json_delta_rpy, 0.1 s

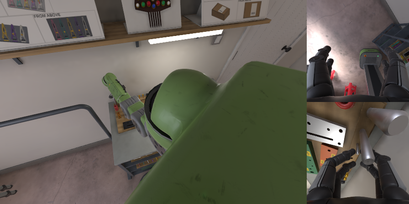R 581 -509 889, -10 -28 -96, 94 -35 0, 9, tips 18 -12 147, 18 13 147, -18 13 146, -18 -13 146. L 596 284 1023, 0 0 -100, 0 -100 0, 126, tips 18 74 147, 18 -74 147, -18 -74 147, -18 74 147. Base. Head -61 51. Camera 72 -68 1617, 30 -55 -78, -88 -48 0

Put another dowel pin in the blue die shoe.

{"right": {"grip": 0.01, "thumb": {"thumb_x": 0.0, "thumb_y": 1.8, "thumb_z": 0.0}, "index": {"index_x": 0.0, "index_y": -1.8, "index_z": 0.0}, "middle": {"middle_x": 0.0, "middle_y": -1.5, "middle_z": 0.0}, "ring": {"ring_x": 0.0, "ring_y": 1.5, "ring_z": 0.0}}}
